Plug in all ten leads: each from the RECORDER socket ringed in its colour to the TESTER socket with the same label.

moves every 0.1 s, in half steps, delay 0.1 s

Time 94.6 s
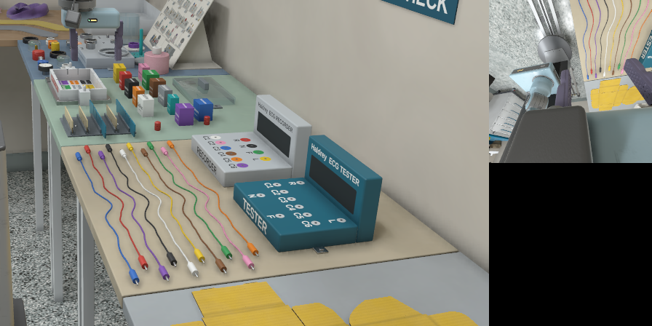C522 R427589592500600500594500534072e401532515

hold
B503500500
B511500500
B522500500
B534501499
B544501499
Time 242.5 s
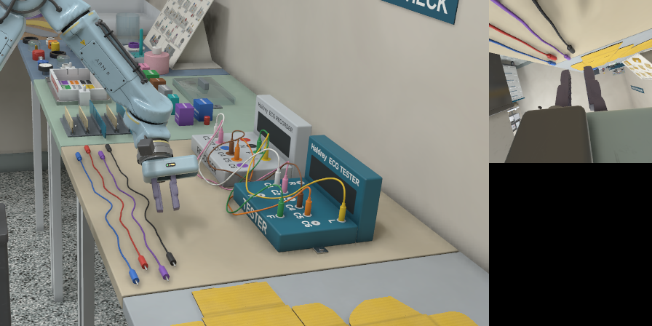C522 R473651552525569432596491526019e404559596

R504534462482484507500
R503524477489490503500
R501516487494496503500
R503508497
hold
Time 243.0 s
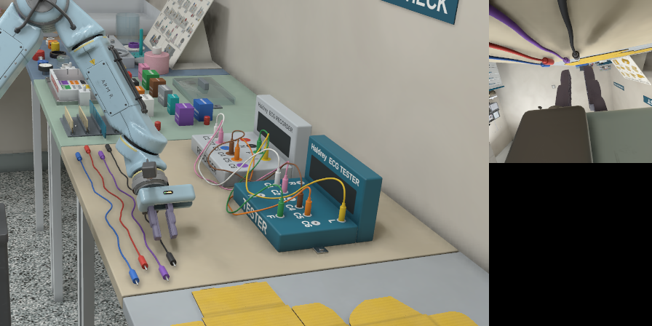C522 R473658544528562426593500536019e409565601

hold
R500500500
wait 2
R504512487500502500500
R511522475
R514526472500502500500
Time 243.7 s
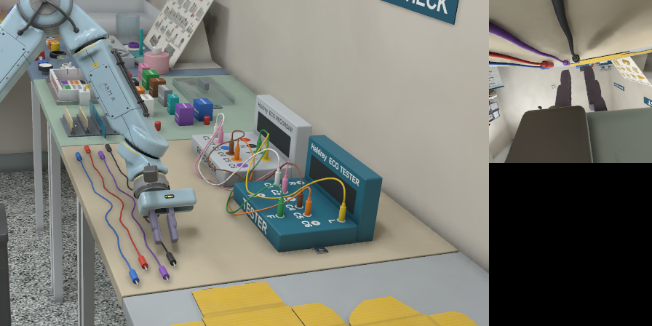C522 R475660541527562426594500535019e412567601

R510520476
R506514483
R504508490
hold
hold
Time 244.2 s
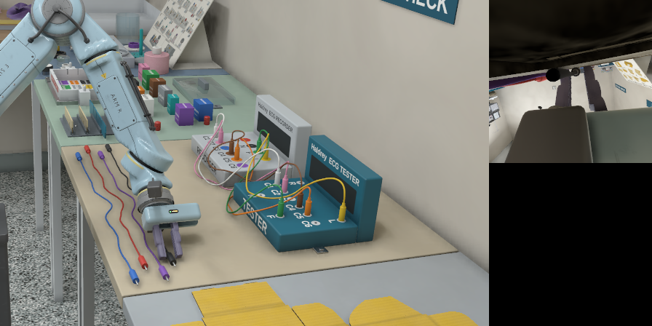C522 R476664537527562426594500534019e416570601

R499500499499500499481
hold
R499500501500500500500
hold
hold
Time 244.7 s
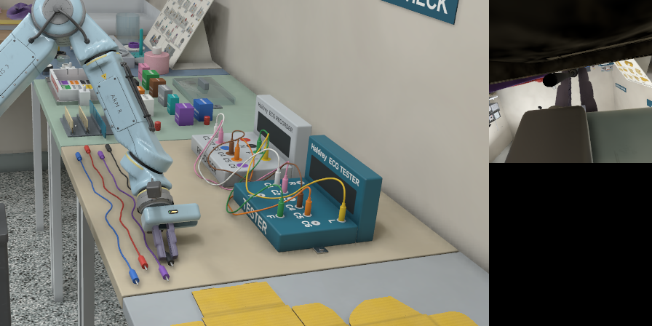C522 R476664537527561426594500534011e416570602

hold
R501478501506504497500
R504454504511508494500
R507434510520514491500
R514424520525520489500
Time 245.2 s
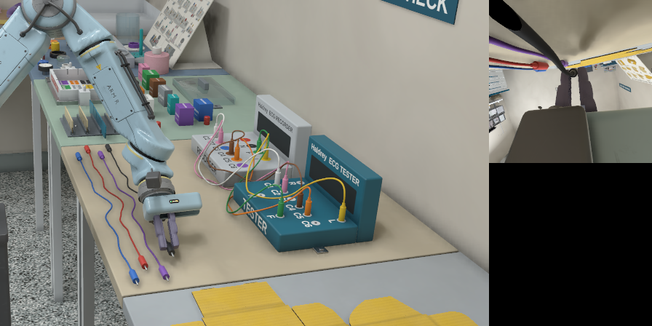C522 R477655539525566429596494529011e411562594

R518422527530522487500
R523428531531522489500
R527436535530522487500
R528442539530524487500
R531448545530524487500
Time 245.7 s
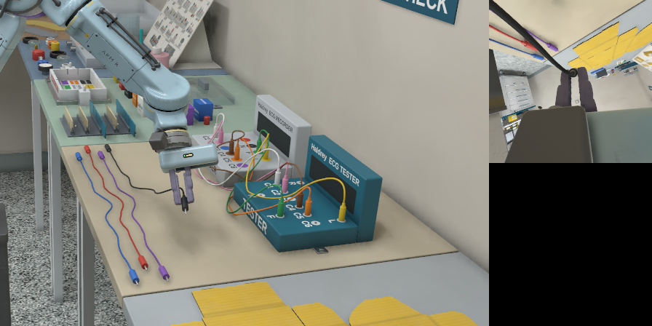C522 R484636547521581445597477504011e403554581

R533452547530522487500
R536456549530522487500
R536460552530522487500
R538466555530522487500
R540470556530522487500
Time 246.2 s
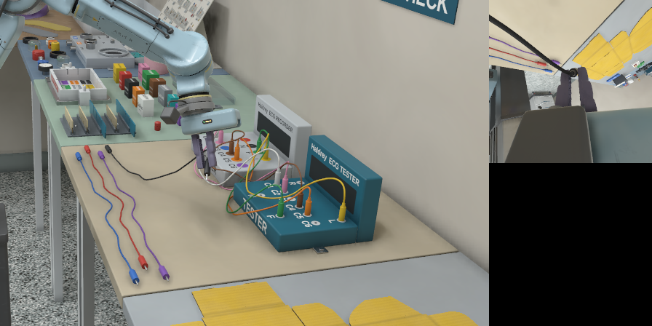C522 R493625561522591464592468476011e404554579

R540474556528524486500
R540478556528522486500
R540484559531522486500
R541488558531522486500
R541492558530522487500
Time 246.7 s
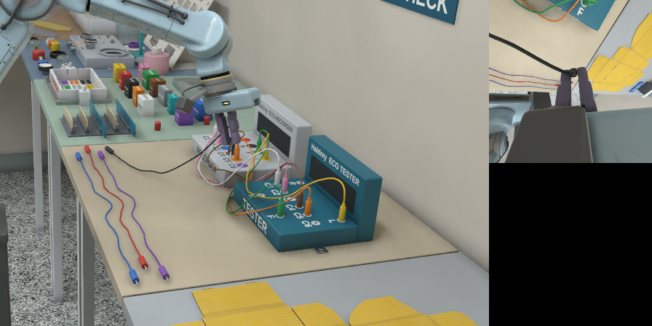C522 R504620577528595485579468448011e409557580

R543496559530522487500
R543506559530522487500
R540512556530522487500
R537522554530522484500
R534532548530522484500
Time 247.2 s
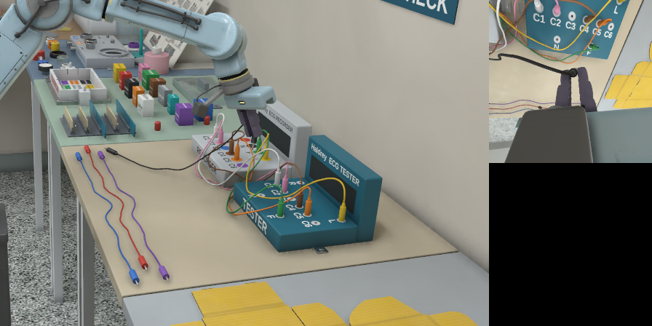C522 R515622592539592504562476425011e415561583

R526546537530522487500
R518560524530522487500
R509568511530522487500
R501568501528522486500
R499562496525520489500
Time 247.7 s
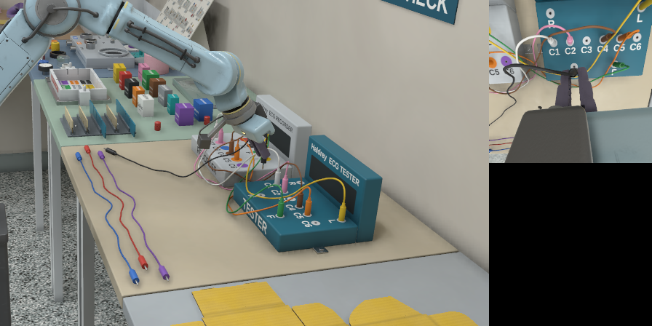C522 R520636598551584517545491411011e417563583

R499550496520514491500
R500534497510508496500
R499522499504504499500
hold
hold
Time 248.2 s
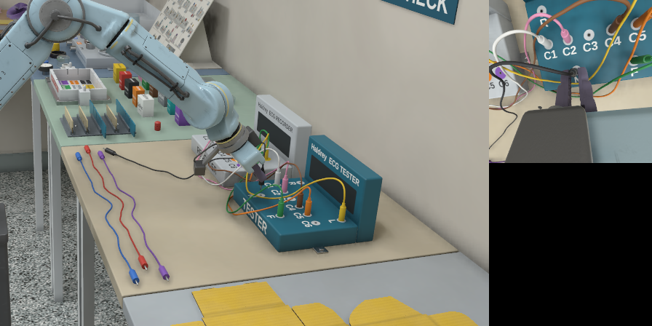C522 R519646598557579522535500406011e420564577

R500500500
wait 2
R501506499
R503510497503500500500
R501512499
R500510500
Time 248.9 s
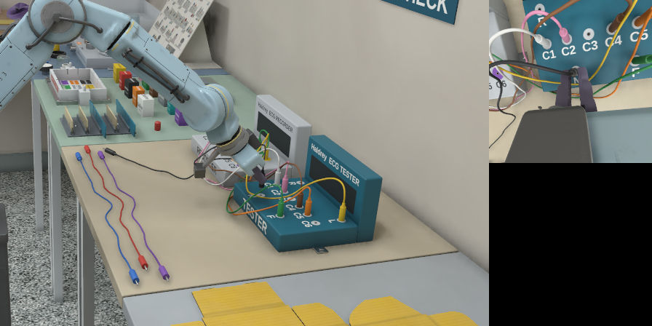C522 R520647597557579522535500407011e421564576

R500514500
R500518500
R500520500
R500524500
R501526499
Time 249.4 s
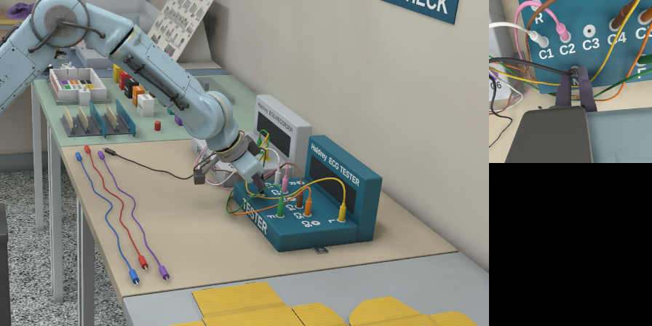C522 R520651597558578523535501407011e423565575

R501530499
R500526500
R500524500
R500512500
R500500500
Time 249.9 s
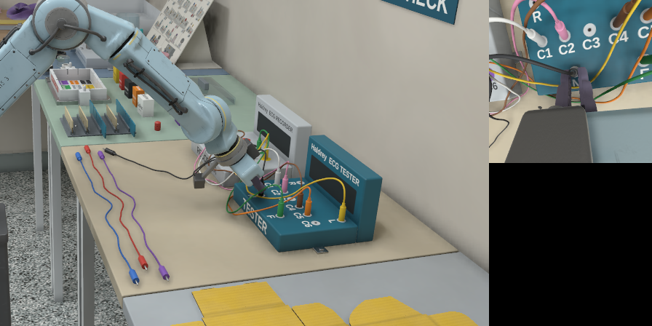C522 R520652597559577523536500407011e424566574

R500498500
hold
hold
R500498500500500500510
R500498500500500500508
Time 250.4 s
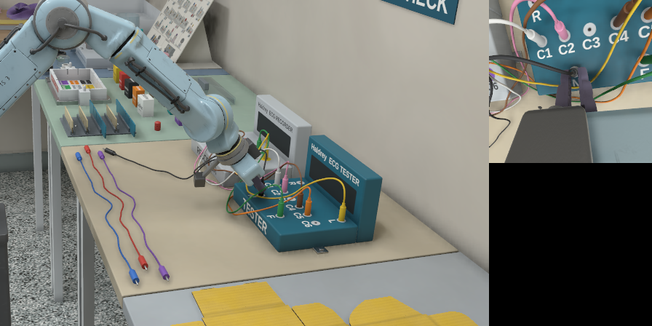C522 R520652597558579523535501407011e424566575

hold
hold
hold
hold
R484484499500502506500
R467468502500506514500
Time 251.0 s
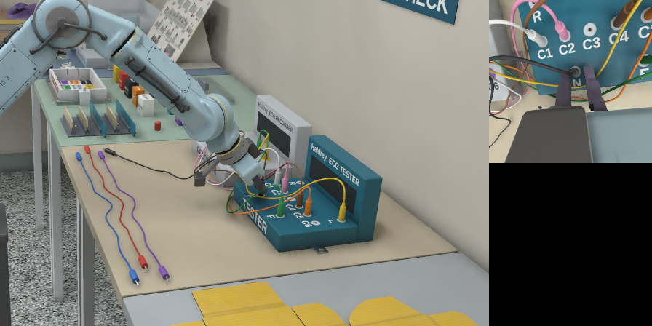C522 R519650597556580522535502406019e422565576

R449458514502510524500
R438460529503514531500
R432466537503516534500
R431474547503516537500
R432484551502516538500
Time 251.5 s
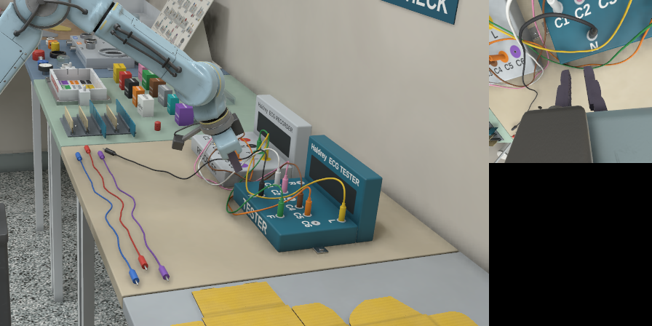C522 R503641605536591519521512403019e411560587

R431488555502516538500
R432492557503514537500
R435496557503514537500
R434500561503516537500
R434502561503516537500
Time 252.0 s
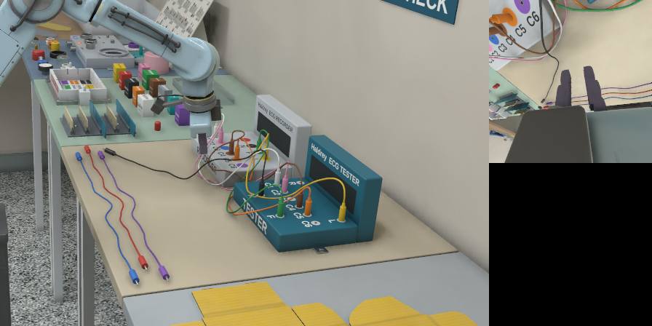C522 R485639620506598518502518402019e407560594

R434504561503514537500
R437508558503514537500
R437510561503514537500
R437510561503514537500
R437514558504514535500
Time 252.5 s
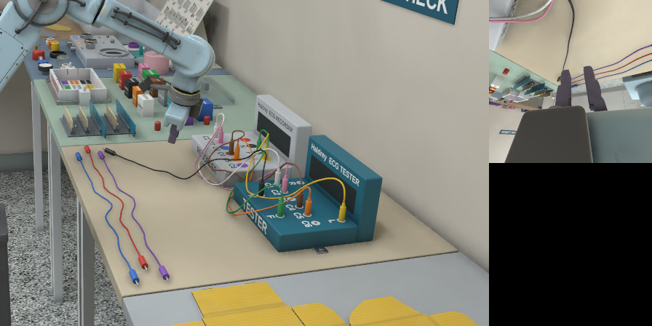C522 R468640636476595522482518403019e407563601

R438516560504516535500
R438518560503516537500
R441522557503514537500
R441526557503514537500
R445530553503514534500
